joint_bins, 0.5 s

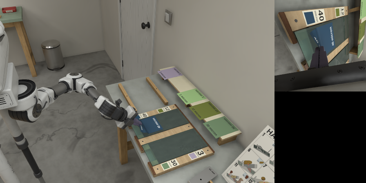R joints -54 75 91 134 -35 -90 14, 729 -79 884, 70 1 -72, 72 1 70, 0. Torso joints 604. Base. Camera 415 -829 1732, 30 73 -62, 93 -37 1

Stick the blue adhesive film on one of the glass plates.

128 128 128 129 128 128 128 98 128 128 128 128
